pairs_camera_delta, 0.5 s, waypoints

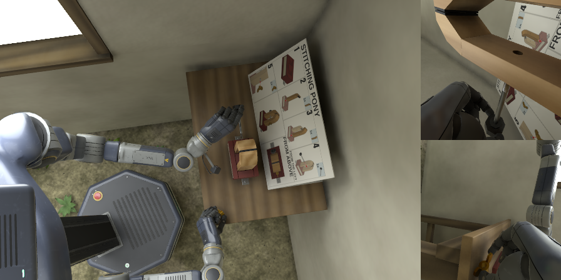R 29 252 1308, 52 -43 74, -72 -68 12, 14, tips 15 28 125, 15 72 125, 6 43 74, -10 40 66, -21 39 60. L 87 -97 1254, 50 -72 49, -52 20 83, 17, tips 15 -24 124, 15 -68 125, 6 -45 63, -10 -43 56, -22 -42 51. Base. Camera 2169, 0 -18 -98

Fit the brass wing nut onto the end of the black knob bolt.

R: position x=+0 y=-2 z=-7 grip=-14 thumb thumb_x=+1 thumb_y=+3 thumb_z=-1 index index_x=+1 index_y=-6 index_z=-1 middle middle_x=+0 middle_y=+0 middle_z=-4 ring ring_x=+0 ring_y=+1 ring_z=-4 little little_x=+0 little_y=+1 little_z=-4 | L: position x=+0 y=+0 z=+0 grip=-16 thumb thumb_x=+0 thumb_y=-9 thumb_z=-2 index index_x=+1 index_y=+8 index_z=-2 middle middle_x=+0 middle_y=+0 middle_z=+0 ring ring_x=+0 ring_y=+0 ring_z=+0 little little_x=+1 little_y=+1 little_z=+1 | base forward=+0 left=+0 turn_left=+0.0
